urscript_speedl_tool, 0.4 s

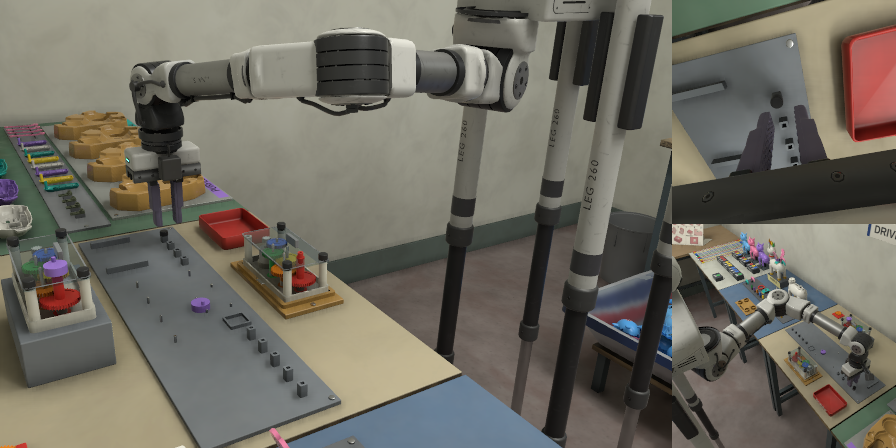R -273 409 1021, 0 100 0, 85 0 52, 22. Base. Camera 457, 1 38 93, 100 -3 0

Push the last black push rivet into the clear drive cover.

speedl(in_tool([0.016, -0.006, 0.018, 0.00, 0.00, 0.00]), a=5)
rq_move(203)
set_base([0.000, 0.000, 0.000])
